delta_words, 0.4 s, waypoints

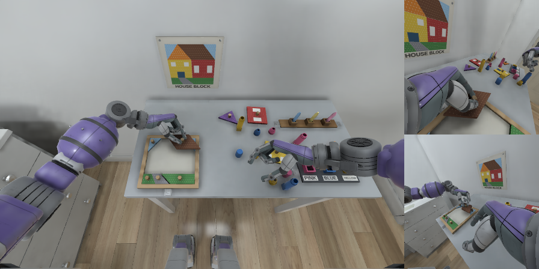R 162 457 162, -66 64 -38, -50 -1 87, 26, tips 15 18 125, 15 76 125, 7 43 74, -10 40 66. L -76 529 302, 58 67 -46, -63 0 -78, 2, tips 15 -34 125, 16 -57 126, 7 -44 69, -10 -41 60. Base. Head 0 59. Camera 592, 0 86 52, 100 0 0

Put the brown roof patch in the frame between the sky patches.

R right 0 close 1t500500500i500500500m500500500r500500500 L left 23 down 21 near 4 cw 1 close 2t500494499i501505499m500500499r500500500 B500500500
